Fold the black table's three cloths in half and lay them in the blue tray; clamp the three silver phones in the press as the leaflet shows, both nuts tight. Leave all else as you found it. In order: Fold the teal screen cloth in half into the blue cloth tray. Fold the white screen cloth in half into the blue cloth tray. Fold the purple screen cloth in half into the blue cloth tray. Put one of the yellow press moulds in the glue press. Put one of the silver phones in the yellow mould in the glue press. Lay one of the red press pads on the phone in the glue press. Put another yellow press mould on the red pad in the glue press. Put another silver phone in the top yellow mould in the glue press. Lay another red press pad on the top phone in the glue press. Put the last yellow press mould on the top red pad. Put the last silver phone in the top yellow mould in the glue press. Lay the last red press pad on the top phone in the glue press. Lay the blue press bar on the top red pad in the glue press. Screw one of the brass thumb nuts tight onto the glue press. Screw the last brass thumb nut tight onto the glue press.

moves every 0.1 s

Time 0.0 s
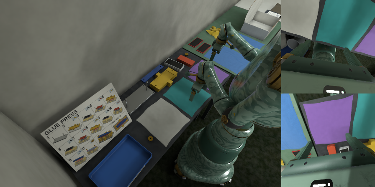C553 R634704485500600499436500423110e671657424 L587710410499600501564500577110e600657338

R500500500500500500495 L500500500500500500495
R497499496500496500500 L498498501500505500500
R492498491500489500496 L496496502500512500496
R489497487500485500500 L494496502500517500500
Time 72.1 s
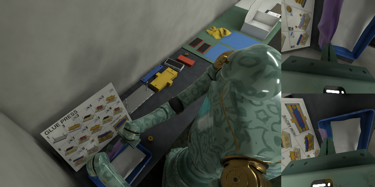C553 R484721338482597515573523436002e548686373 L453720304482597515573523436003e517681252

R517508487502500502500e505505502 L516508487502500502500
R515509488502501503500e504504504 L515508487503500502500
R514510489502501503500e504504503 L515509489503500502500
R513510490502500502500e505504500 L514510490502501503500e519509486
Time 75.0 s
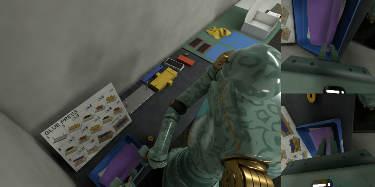C553 R503734322469591527569541440013e551689373 L472733287469591526569541440013e545688227

R506490496499500498506 L506489495498500497506
R504486497496500496500 L504485497497500496500
R502482500494500493508 L501482500495500494509
R500478505493499491500 L501478505493499491500
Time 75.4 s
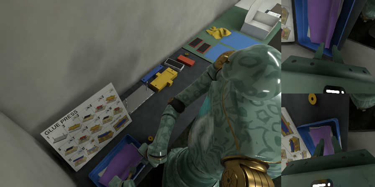C553 R505727321476595520572531437027e549687374 L474726286476595521572532438028e541685225

R499476512492498490509 L501476511492499489508
R500477521491497489500e487493529 L503477518491497488500
R501480529491496489510 L506479525491495488510
R502485536493494489500 L510484529491494490500
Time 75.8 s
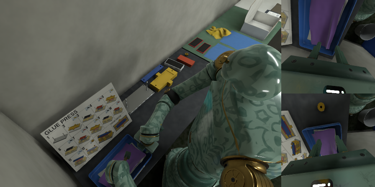C553 R505717331491599506578511439046e544684386 L476716295491599507579511439046e525679234

R502490537495492491500 L512489529493493492500
R501495524497495495500 L508494518496495495500
R501499508 L503497506499498498500
hold
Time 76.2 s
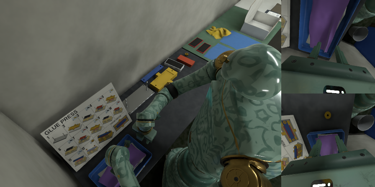C553 R505716339497600501582503444046e544684396 L479714301497600501583503444046e518676241

hold
hold
hold
L501500501
hold
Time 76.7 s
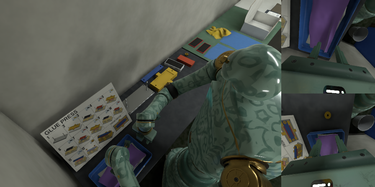C553 R505716339497600502582503443046e544684396 L479714301497600501583503444046e518676241

L500500501
hold
hold
hold
R506498518500501500507 L505496508504496499497
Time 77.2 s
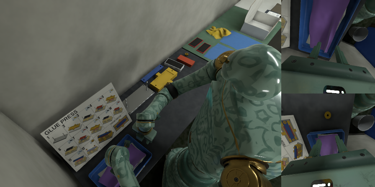C553 R505716339497600502582503443046e544684396 L478715302497600501583503444046e518676241

R511497536500502500514 L509493517508491498500e502504503
R513497543499502499500 L511491522509489498500e502506504
R512498543499502499507 L511492522509490498496
R510498543500503499500 L510493522509490498500
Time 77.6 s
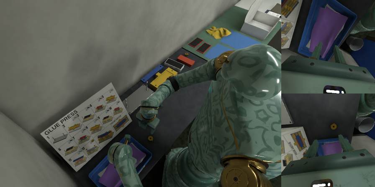C553 R510715356497600500581502441067e550686412 L483711310499599514590507457039e518678242

R509498542501503499507 L510493524509489498500
R508498543501503499500 L511493527509489498500
R508499544500502499507 L511493529509490498495e503509512
R506498544500502499500 L510493529508490499500e504510514
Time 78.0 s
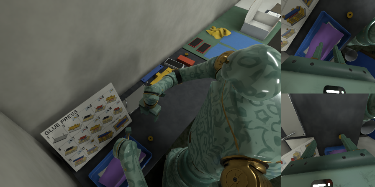C553 R514714375498600500578502438081e559685426 L487708322499596527596509474034e519681246

R505498544500503499507 L511493531509490499500e504510515
R504499544500503500500 L511494532509490498500e504511517
R503499544500502500507 L511494534509490498495
R502499544501502499500 L511494535509490498500
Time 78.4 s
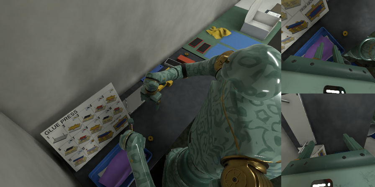C553 R516713395499600500576501435095e570685436 L492706336496592539599508491029e521685254

R501500544501503499507 L511495536509489498500
R500500545500503500500 L511495538509489499500e509514526
R499499542500503500500 L511495540509490499495e511514529
R499499526 L511495542509490499500e511512530
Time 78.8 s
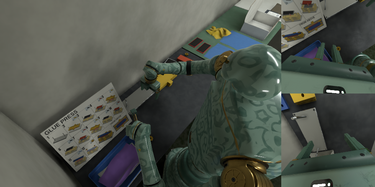C553 R516713414499600499573500432102e579684441 L497703353492586551600505508024e524691265

R500500508 L511496542509490499500e512511531
L512496543509490498500e514510533
L511496542508490499500
L507497526505494500500
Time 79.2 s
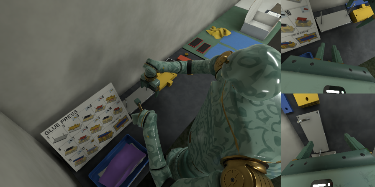C553 R516713416500600500573500431102e579684441 L502702370486580559598501522024e530695279

L503499508502498500497
L500500500501500500497
hold
hold
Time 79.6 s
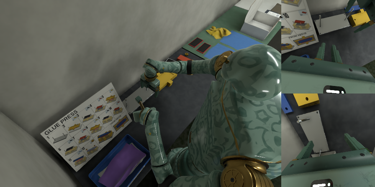C553 R516713416500600500573500431102e579684441 L503701374485578561597500525021e531695281

hold
hold
hold
R500500499 L500500498
hold
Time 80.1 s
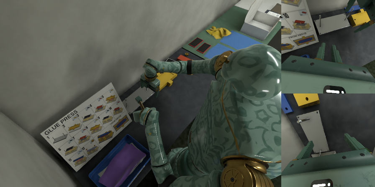C553 R516713416500600500573500431102e579684441 L503702374485578561597500525021e531695280

R500499499
R500499499
hold
R501500502 L500499499500500500530
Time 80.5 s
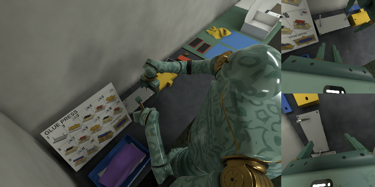C553 R516713416500600500573500431102e579684441 L503702374485578561597500525021e531695280

R508499511
R517499521 L501500500500500500540
R522499529 L501500501500500500530
R524500534 L501500500500500500540
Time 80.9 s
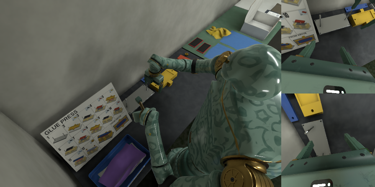C553 R524713426499600499573500431102e587684443 L503702374485578561597500525096e531695280

R525501536 L500499499500500500529
R526501539
R527502541
R527504541501500499500
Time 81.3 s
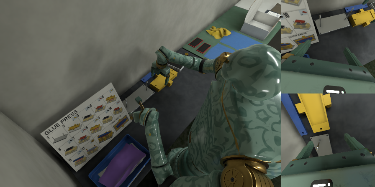C553 R535714444499600499573500431102e601685444 L503701373485578561597499525110e530695280

R525506540
R523507539 L500500500
R521509537
R519511534
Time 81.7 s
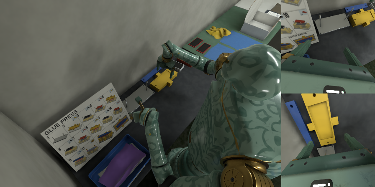C553 R545717460499600499573500431102e610686442 L503702374485578561597499525110e531695280

R516513530e504509489
R513514525501500500503e498513486
R511516519e495513486
R508517516e493512487
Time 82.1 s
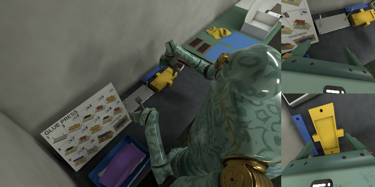C553 R551724471499600500573500431105e611691437 L503702374485578561597499525110e530695280

R505516512e491511486
R504516507500500499500e490511486
R502515504
R500513502
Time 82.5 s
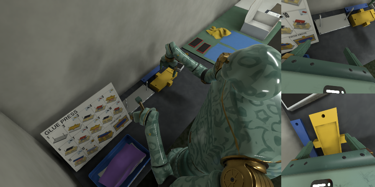C553 R552731474500600499573500432105e607695432 L503702374485578561597499525110e530695280

R500507500
R501502499
hold
hold
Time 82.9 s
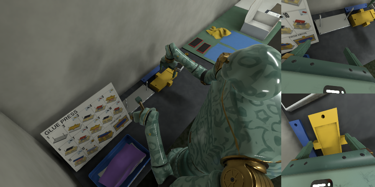C553 R553732474500600500573500431105e607696430 L503702374485578561597499525110e530695280

R500503500
R500506499500500500497
R500508499e494506490
R500510499e493507489
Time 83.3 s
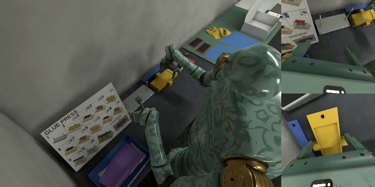C553 R553735474500600500573500431102e605698428 L503701374485578561597499525110e530695280

R500511499e494506490
R500510499e494505490
R500509499
R500507499
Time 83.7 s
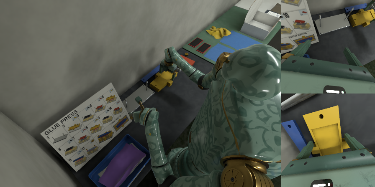C553 R553740474500600499573500432102e602700424 L503702374485578561597499525110e531695280

R500504500
hold
R501499500
hold
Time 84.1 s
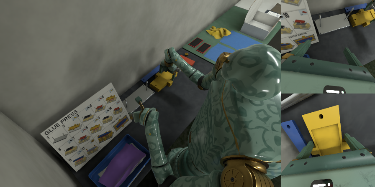C553 R553740474500600500573500431102e602700423 L503702374485578561597499525110e531695280

R500499500500500500464
R500500500
hold
hold
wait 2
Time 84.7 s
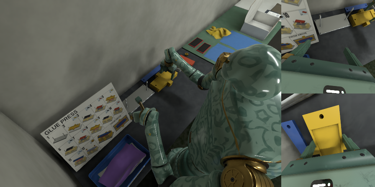C553 R553740474500600500573500431085e602700423 L503702374485578561597499525110e531695280

R500493500
R500487500
R500482500
R501479499
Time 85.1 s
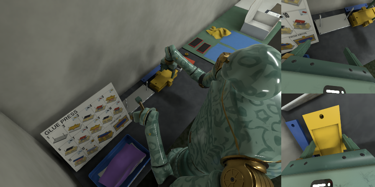C553 R553734474500600500573500431085e604699426 L503702374485578561597499525110e531695280

R501480499
R500485500
R500491500
hold
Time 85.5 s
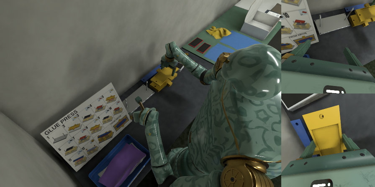C553 R553729474500600500573500432085e606696430 L503702374485578561597499525110e531695280

hold
R500499500
R500498500
R500493500
R499487499
R498484498
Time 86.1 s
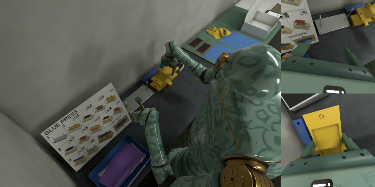C553 R552726474500600500573500432085e607695432 L503702374485578561597499525110e531695280

R497484497
R495484495
R492484493
R488485490
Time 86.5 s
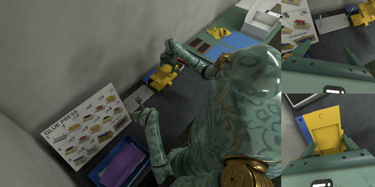C553 R550719472500600500573500431085e607691437 L503702374485578561597499525110e531695280

R484487487
R481489484500501501500
R477491480
R473492477
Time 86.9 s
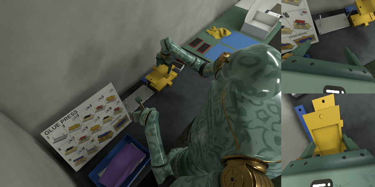C553 R541715465500600500572500431085e603689440 L503702374485578561597500525110e531695280

R470494475
R468496472
R466497469
R465499468
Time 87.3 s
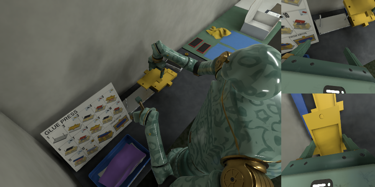C553 R527713453500600500572500431085e592687442 L503702374485578561597500525110e531695280

R465500468
R467501470
R469502472
R473503475
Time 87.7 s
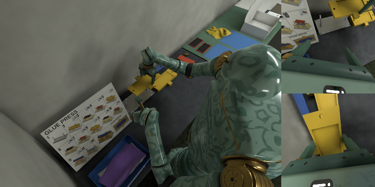C553 R512714440500600500572500431085e578688437 L503702374485578561597500525110e531695280

R477503478
R482504482
R486504486e488502489
R491504490
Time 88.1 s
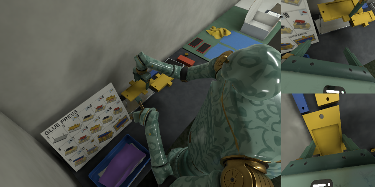C553 R504716432500600500572500431085e570689431 L503702374485578561597499525110e531695280

R495503493
R498502496499501500500
hold
R500499500
